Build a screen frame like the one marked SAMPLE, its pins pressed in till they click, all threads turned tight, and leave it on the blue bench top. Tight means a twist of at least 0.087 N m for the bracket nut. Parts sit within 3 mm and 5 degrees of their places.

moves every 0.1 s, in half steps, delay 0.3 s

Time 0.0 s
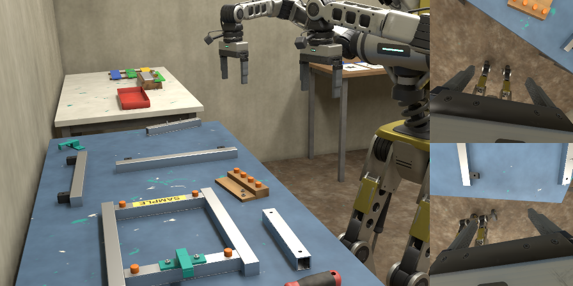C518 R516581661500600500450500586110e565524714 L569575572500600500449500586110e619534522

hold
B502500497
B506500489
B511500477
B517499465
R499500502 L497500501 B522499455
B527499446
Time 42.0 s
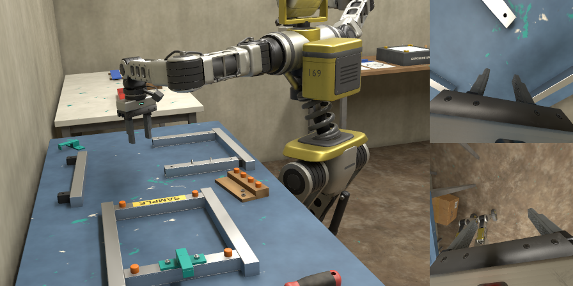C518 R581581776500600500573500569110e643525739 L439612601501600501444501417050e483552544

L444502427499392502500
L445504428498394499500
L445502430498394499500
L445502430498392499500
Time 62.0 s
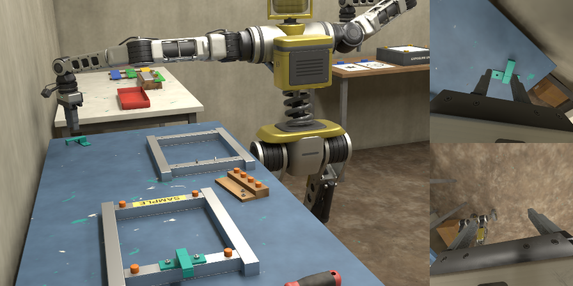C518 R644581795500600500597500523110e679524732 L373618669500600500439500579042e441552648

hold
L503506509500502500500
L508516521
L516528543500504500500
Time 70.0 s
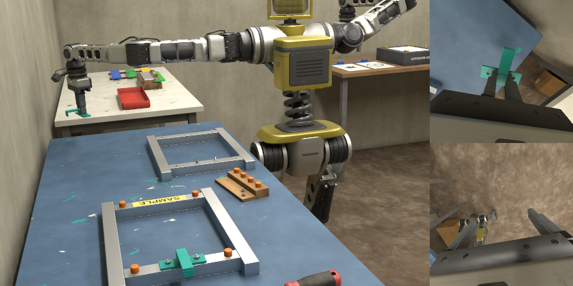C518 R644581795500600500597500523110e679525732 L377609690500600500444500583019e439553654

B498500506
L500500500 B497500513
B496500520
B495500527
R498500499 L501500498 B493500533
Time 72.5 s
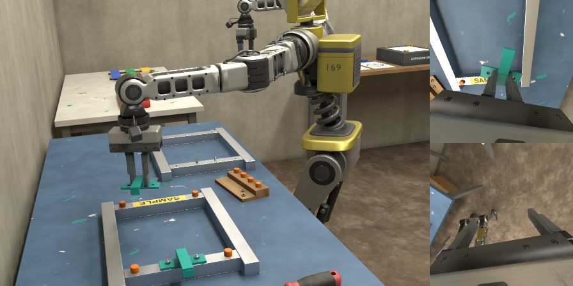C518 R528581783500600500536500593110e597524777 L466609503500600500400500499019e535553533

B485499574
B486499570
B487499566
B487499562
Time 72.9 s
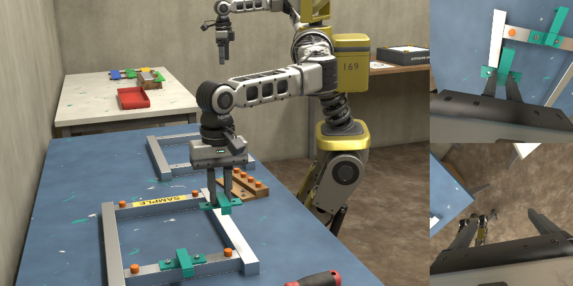C518 R508581766500600500516500599110e579524775 L506609479500600500402500478019e562553524

L499500502 B488499557
B490500552
L497500501 B491500546
R499500502 B492500540
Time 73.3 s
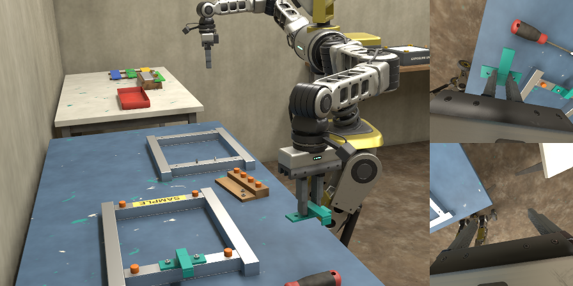C518 R492581747500600500496500600110e561524770 L548609465500600500409500459019e594553520

R501500503 B493500533
B494500527
L498498499 B496500520
B497500513
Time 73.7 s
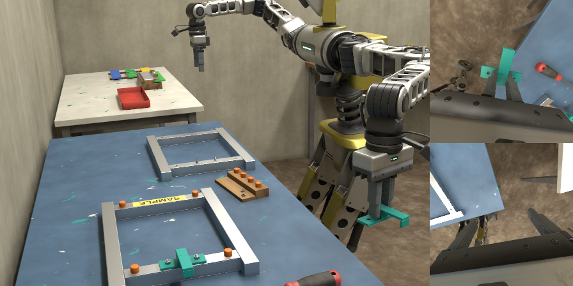C518 R483581730500600500480500598110e546524763 L581610460500600500416500446019e620553522

R501500503 L496500501500502500500 B499500506
hold
hold
hold
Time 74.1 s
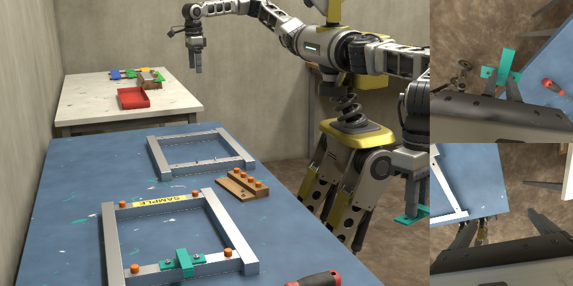C518 R481581724500600500475500597110e543525761 L593609459500600500419500441019e627553523

hold
hold
B501500494
B505500480
R499500502 L497500501 B509500463
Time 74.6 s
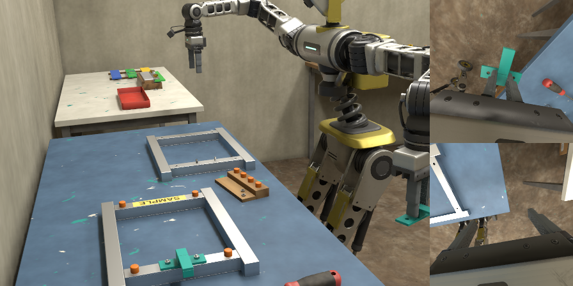C518 R481581724500600500475500597110e543525761 L592609460500600500418500442019e627553523

L494500500 B512499448
R501502503 B514499438
L497498501 B515499434
B515499435
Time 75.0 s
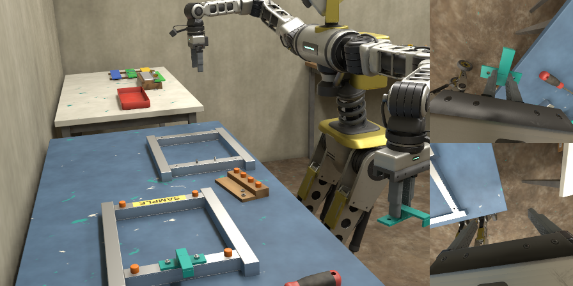C518 R485581733500600500482500598110e551525766 L575610460500600500414500448019e611553521

B513499441
B510500453
B507500469
R501498498 L505500497 B503500486
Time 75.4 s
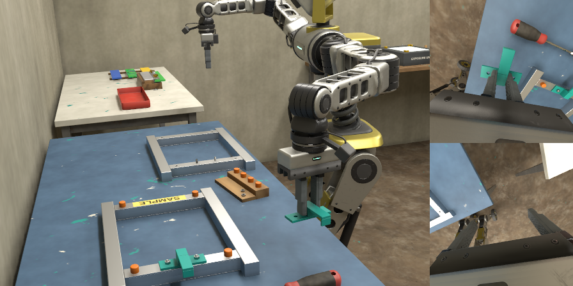C518 R496581753500600500502500600110e568525773 L532610469500600500406500466019e579553521

R497498497 L505500497
hold
R500500500
hold
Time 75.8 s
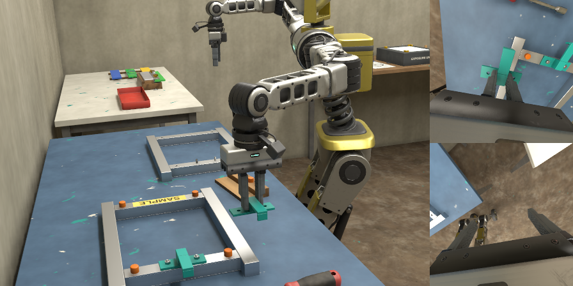C518 R502581761500600500510500600110e573525775 L516610475500600500404500473019e570553522

hold
hold
L497500516
L492502537
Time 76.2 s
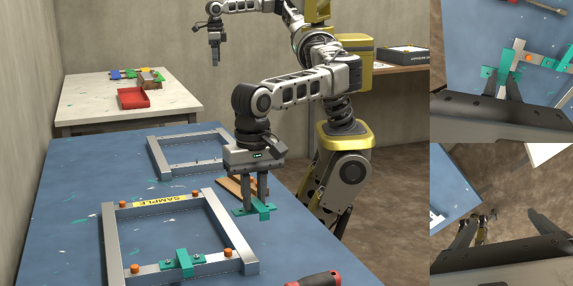C518 R502581761500600500509500600110e573525774 L517610474500600500404500473019e571553522

L487504567
L480504594
L477506612500502500500
L476506620
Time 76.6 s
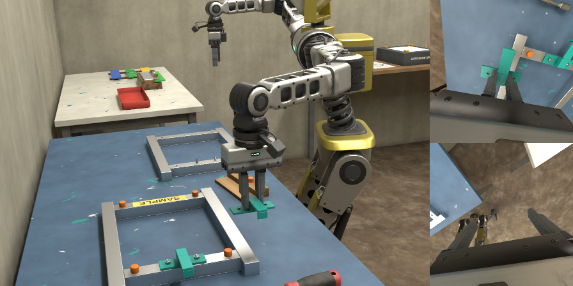C518 R502581761500600500509500600110e573525774 L516610478500600500404500473019e573553522

L475506624
L475508624
L473508624502502501500e486510498
L473506624
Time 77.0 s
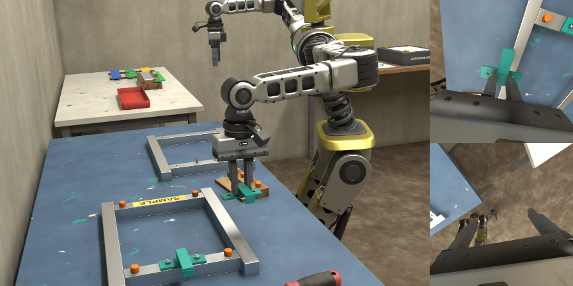C518 R502581761500600500509500600110e573525774 L511611500500600499403500474019e580551522

L473506624
L475508624
L473508624
L474506622501502498500
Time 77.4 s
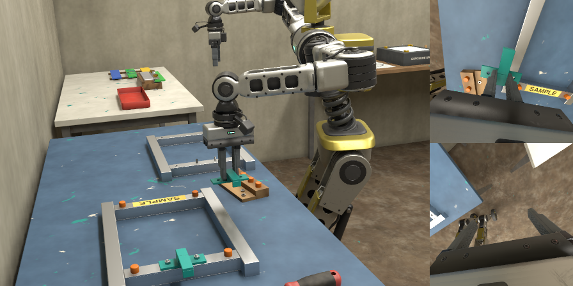C518 R502581761500600500509500600110e573525774 L505613527499600500403499475019e577552522

L474506622
L475508622
L475508622
L476506620502502501500e404514538
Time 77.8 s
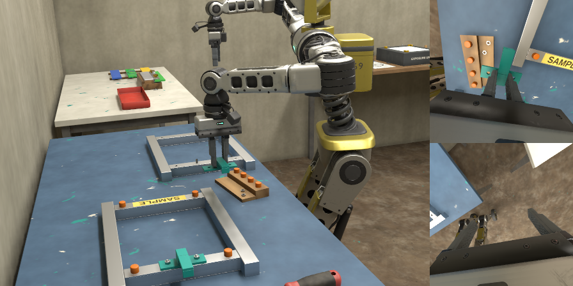C518 R502581761500600500509500600110e573525774 L499614556500600500403500476019e560556523

L477506612
L478510594
L487520559
L495524528
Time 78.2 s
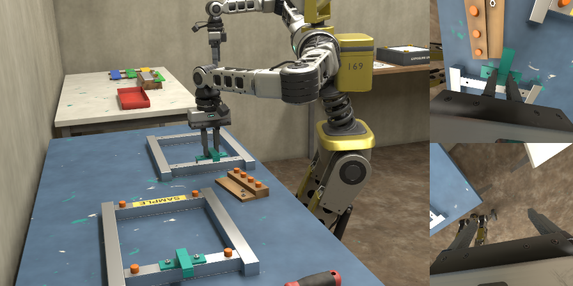C518 R502581761500600500509500600110e573525774 L494616582500600500403500477019e541559531

L499516508
L499506502
hold
hold
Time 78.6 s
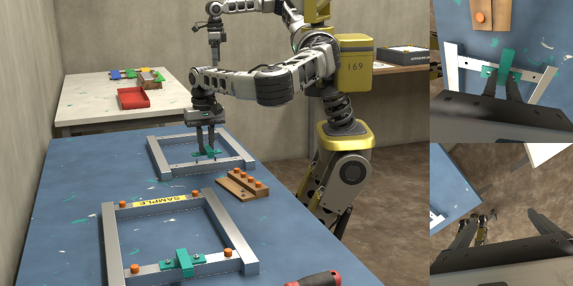C518 R502581761500600500509500600110e573525774 L491620593500600500403500477019e534562535

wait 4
L498504499
L496510499499498502500
L497516501
L499518502
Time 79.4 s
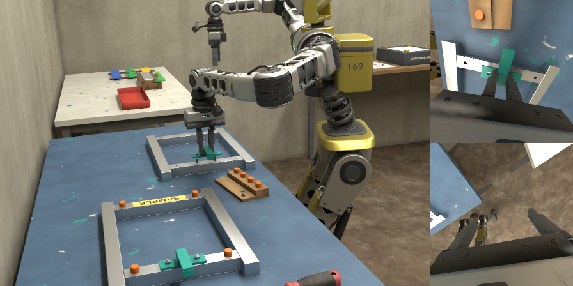C518 R502581761500600500509500600110e573525774 L491621593500600500403500477019e534562535

L500518500
L500518500
hold
hold
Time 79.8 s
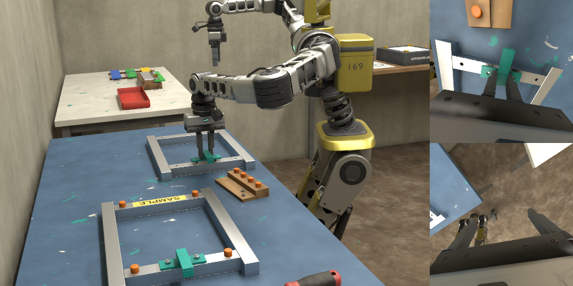C518 R502581761500600500509500600110e573525774 L491624593499600500403499476019e534563535

hold
L500502500500500500510
L500502500500500500507
hold
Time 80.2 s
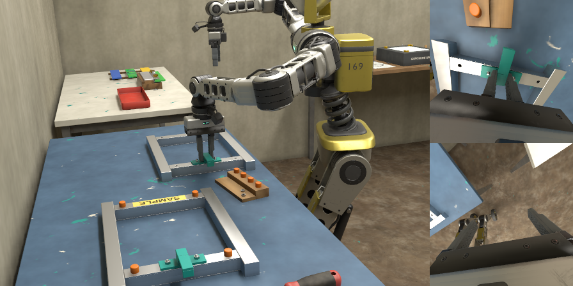C518 R502581761500600500509500600110e573525774 L491626593500600500403500476019e534564535

hold
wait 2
L500484500
L501470498500500500503
L509462490
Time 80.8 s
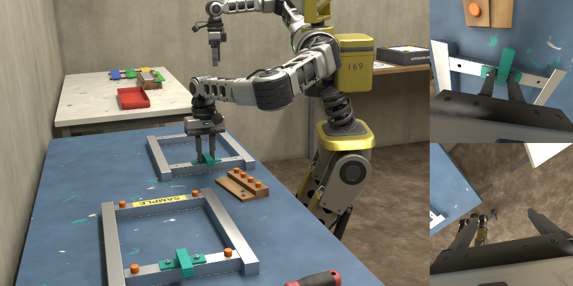C518 R502581761500600500509500600110e573525774 L491626593500600500403500476026e534564536

L522466478
L543478457
L564494439
L575500430
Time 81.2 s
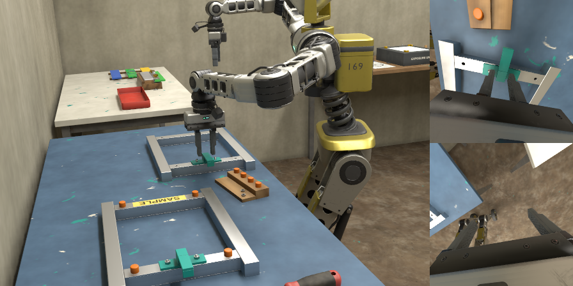C518 R502581761500600500509500600110e573525774 L492620592499600500403499476029e536561533

L573500431
L554500448
L534500467
L516502484
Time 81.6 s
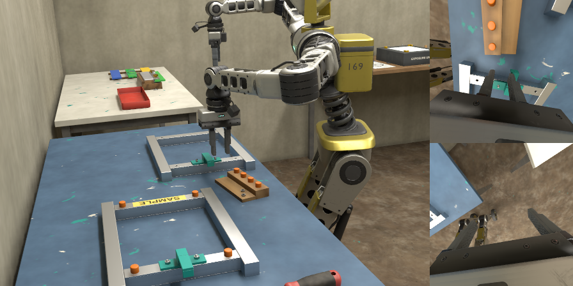C518 R502581761500600500509500600110e573525774 L505618579499600500403499476029e557557524

hold
L500500500
hold
hold
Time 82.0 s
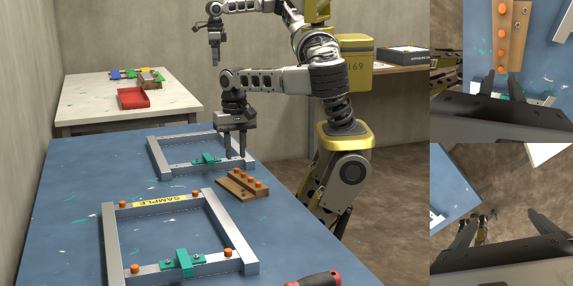C518 R502581761500600500509500600110e573525774 L512618573499600500403499476029e564555523

hold
L499510502
L499522502
L500536500
L503542499
L502538501
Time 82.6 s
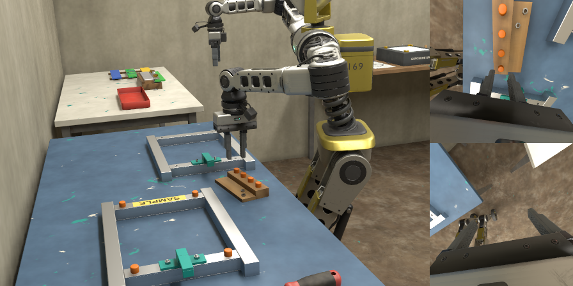C518 R502581761500600500509500600110e573525774 L512619573500600500403500476029e563556523

L500526500
L500514500
hold
L500500500
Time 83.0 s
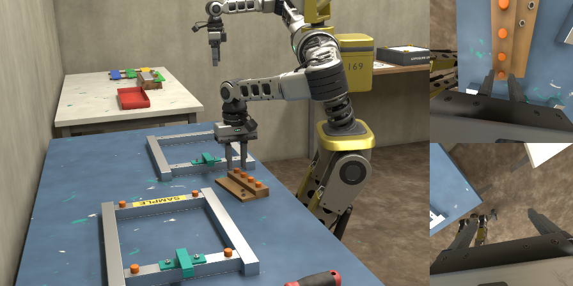C518 R502581761500600500509500600110e573525774 L512627573500600500403500476029e562557523

L500500500500500500471
hold
hold
hold
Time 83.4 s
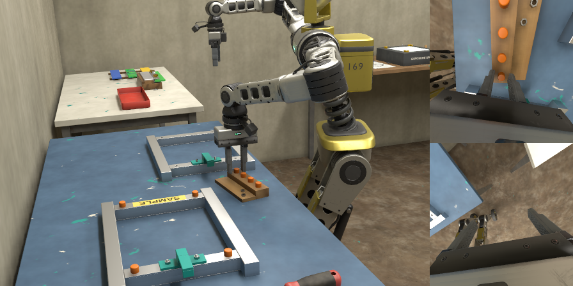C518 R502581761500600500509500600110e573525774 L512628573500600500403500476027e562557523

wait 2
L500484500
L497464501
L493440510
L484430524
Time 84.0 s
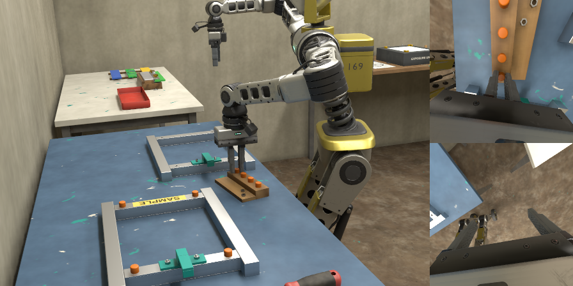C518 R502581761500600500509500600110e573525774 L512627573500600500403500476014e562557523

L464446554
L445472579e392514535
L433490596
L430496601
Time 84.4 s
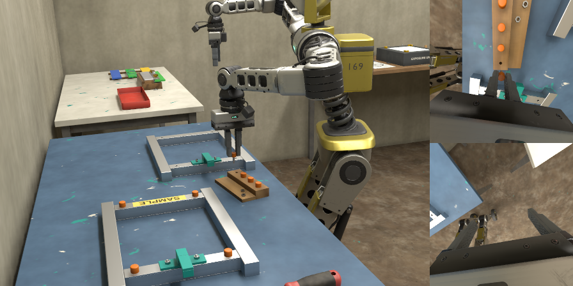C518 R502581761500600500509500600110e573525774 L508615579499600500403499476014e556557525

L431500604
L429500603
L429500603
L430500606e419502596
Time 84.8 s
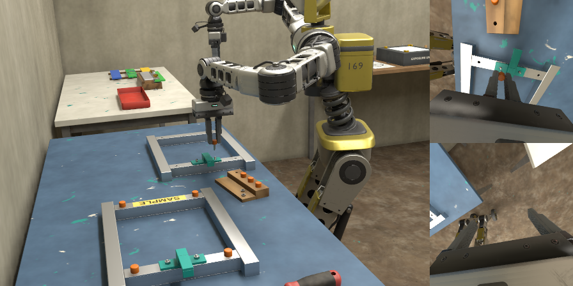C518 R502581761500600500509500600110e573525774 L495613597500600500403500476014e536560534

L431500604
L429500603
L429500603
L429500603
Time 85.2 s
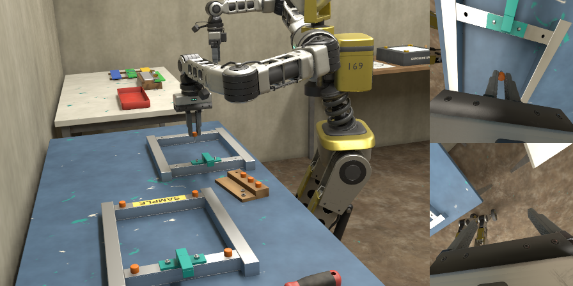C518 R502581761500600500509500600110e573525774 L478613622500600500403500476014e512562558

L427500603
L430502601
L437502591
L446504577
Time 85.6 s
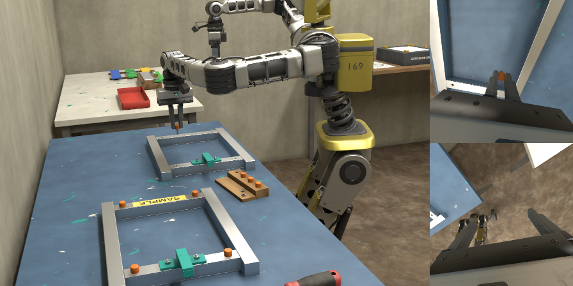C518 R502581761500600500509500600110e573525774 L465613641500600500403500476014e504562577

L463512549
L480522523
L490520505
hold
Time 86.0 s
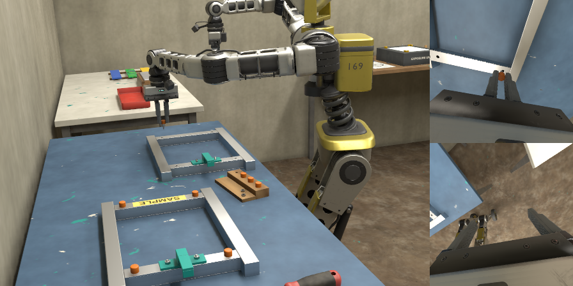C518 R502581761500600500509500600110e573525774 L452614660500600500403500476014e502560608

hold
hold
hold
hold
hold
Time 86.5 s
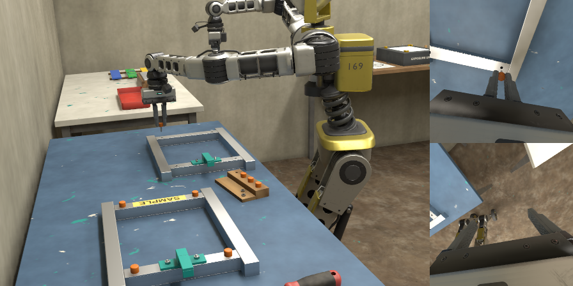C518 R502581761500600500509500600110e573525774 L451617661499600500403499476014e503561610

hold
L498514499
L498526499
L500530500
L500526500
L500530500
L500532500
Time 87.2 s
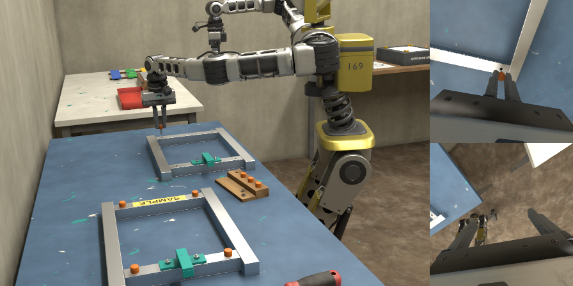C518 R502581761500600500509500600110e573525774 L451620661500600500403500476014e503563611

L500532500
L500534500
L500530500
hold
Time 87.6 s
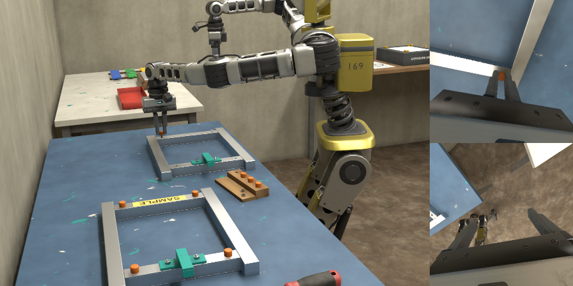C518 R502581761500600500509500600110e573525774 L451625661499600500403499476014e503565611

L500516500
L500504500
L500502500
hold
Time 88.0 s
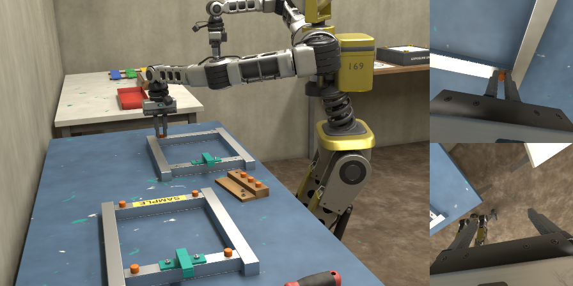C518 R502581761500600500509500600110e573525774 L451627661499600500403499476014e504566612

hold
L500502500501500498514
hold
hold
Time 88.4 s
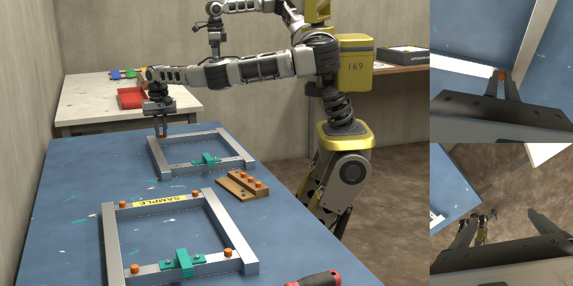C518 R502581761500600500509500600110e573525774 L451627661499600500403499476014e503566612

L500498500
hold
hold
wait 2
L500484500
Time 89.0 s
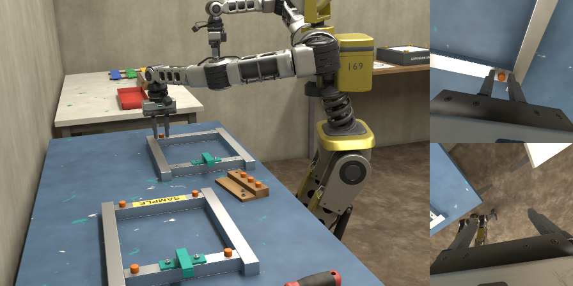C518 R502581761500600500509500600110e573525774 L451627661500600500403500476028e504566612

L501468496
L513456479
L529458455
L546472429
L560492410
